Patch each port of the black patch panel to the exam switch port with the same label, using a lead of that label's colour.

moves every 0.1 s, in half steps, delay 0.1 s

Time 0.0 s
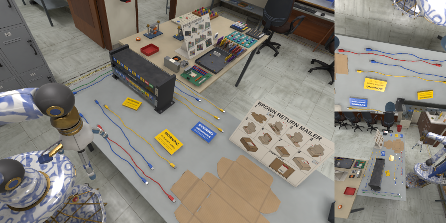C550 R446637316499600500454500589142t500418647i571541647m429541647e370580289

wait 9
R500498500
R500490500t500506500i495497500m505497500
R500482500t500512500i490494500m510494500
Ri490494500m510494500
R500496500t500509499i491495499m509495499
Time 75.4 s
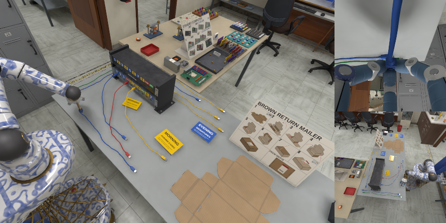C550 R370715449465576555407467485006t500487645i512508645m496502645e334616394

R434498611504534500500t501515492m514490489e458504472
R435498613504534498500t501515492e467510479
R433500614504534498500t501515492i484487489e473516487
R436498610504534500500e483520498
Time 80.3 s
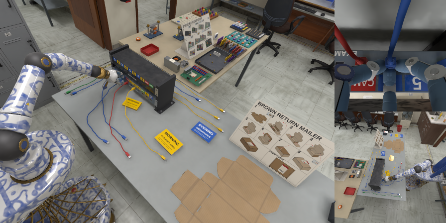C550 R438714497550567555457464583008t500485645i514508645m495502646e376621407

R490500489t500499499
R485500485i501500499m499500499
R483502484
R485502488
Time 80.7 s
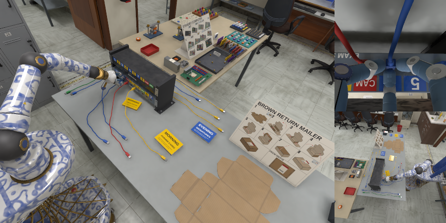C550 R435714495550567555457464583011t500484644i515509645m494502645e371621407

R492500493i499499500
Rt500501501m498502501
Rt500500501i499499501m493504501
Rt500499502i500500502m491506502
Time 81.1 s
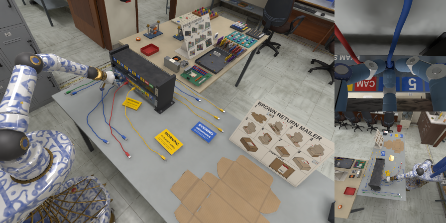C550 R434714494550567555458464583011t500484644i514508645m493503645e366622406

Ri501501502m501500501
Rt500502502i498499501m503499501
Rt500503501i496498500m504498500
Rt500504500m505498500
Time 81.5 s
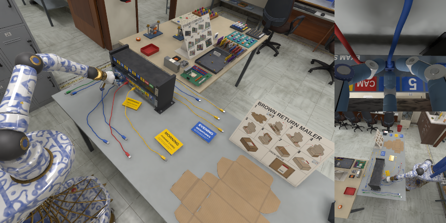C550 R434714494550567555458464583013t500484647i514508647m490505647e367622406

Rt500505500i496497500m505498500
Rt500505500i496498500
Rt500501500i496498500m504498500
Rt500506497i493496496m508495495
Ri493496495m509495494
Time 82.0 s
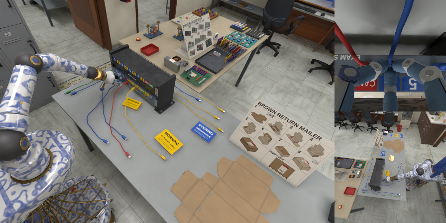C550 R434714493550567555458464583005t500488648i510506647m494504648e366622406

R505502504
R508502507i495498497m507496495
R511502512i495498497
R513504516m505497497
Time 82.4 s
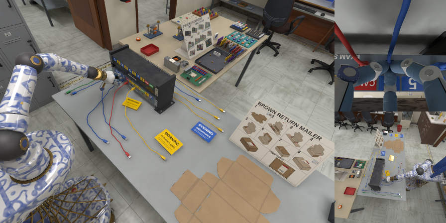C550 R434714494550567555458464583001t500489647i509504645m496502646e368621406

R516504519
R515504519
R513504516
R512506514
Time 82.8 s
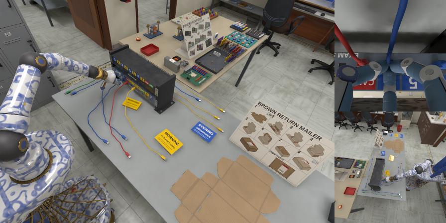C550 R435714495550567554458464583001t500488647i510503645m496501645e373621406

hold
hold
R507506510t500503499i497499499m503499499
R502506504t500501500i499500500m500500501
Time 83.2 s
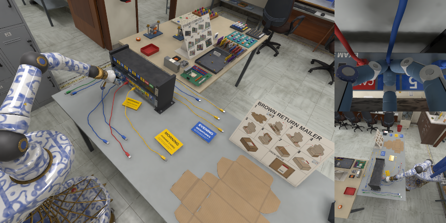C550 R435714495550568554458464583001t500488647i510503645m497501645e373620406

R492504493t500499500i501500500m499500500
R481500481t500498500i502501500m498501500
R468488469500504500500t500497500i503501500m498501499
R462474461500510500500t500496500i503502500m497502499
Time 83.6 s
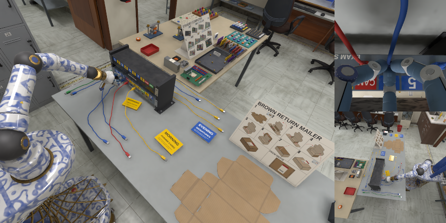C550 R433714492550567554458464583004t500486647i511504645m495502646e366621406

R462462457500518500500t500495500i506504501m490506501e479442473
R464456453498524501500i504504501m490506501e501430468
R478458446498528501500m492506501e510434468
R503468437496530502500i501502501m496503501e516448474
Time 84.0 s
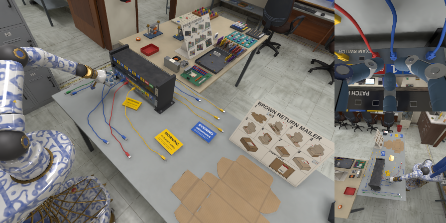C550 R425705483557568547470464588018t500481647i515507646m487507646e359611401

R542482429497534504500
R572494422497538504500i501501501
R588500418497540504500
R592502418497540504500
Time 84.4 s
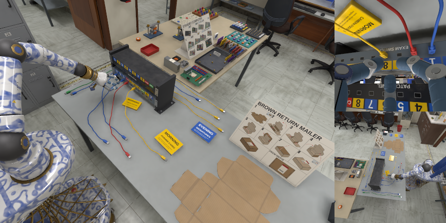C550 R435702466565569530495465593021t500481647i516509647m484509647e363603397

R593504420499540503500
R595504419499540503500
R593502420499538503500
R594500417500538504500
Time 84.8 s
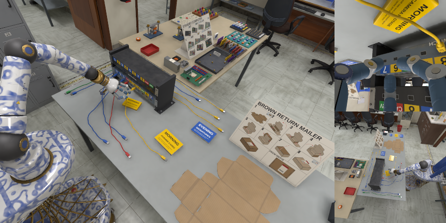C550 R456703448570571510523465591021t500481647i517509647m484509647e374601397

R596500416500540504500
R598500415499540503500
R598502415499538503500
R594502417502538504500
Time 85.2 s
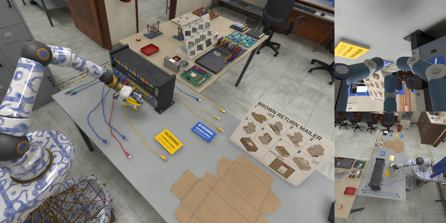C550 R477703429567573489550466580021t500481647i517509647m484509647e388602396

R593506420502538504500
R592510421501538502500
R593516420501538502500
R592518421501536502500
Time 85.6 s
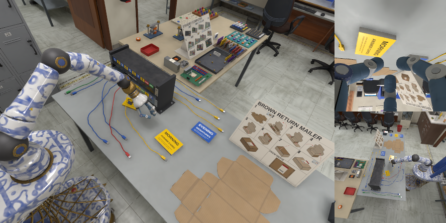C550 R497705411560575471571467562021t500481647i517509647m484509647e405606393

R587516425501534502500
R576514433503530501500
R554510452503522501500
R533506472502512499500
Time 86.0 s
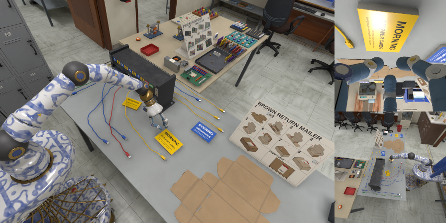C550 R514709395549576459585468542021t500481647i517509647m484509647e422616388

R512502489500504500500
R503500496500502500500
hold
hold
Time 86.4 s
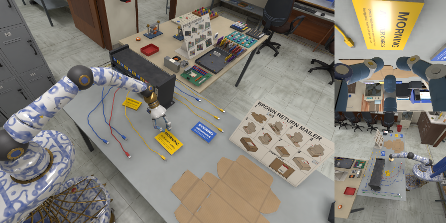C550 R517709392548577457587468538021t500481647i517509647m484509647e426619387

B501499500
B505497500
B510493500
B515490500
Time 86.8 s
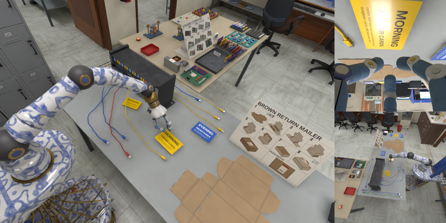C550 R518709393548577457586468538021t500481647i517509647m484509647e427619387

B520486500
B525483501
B529481501
B533478500
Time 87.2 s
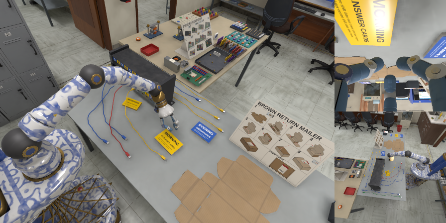C550 R529709396548577457586468539021t500481647i517509647m484509647e436619389

B536476500
B538474501
B540473501
R500498500 B542472500
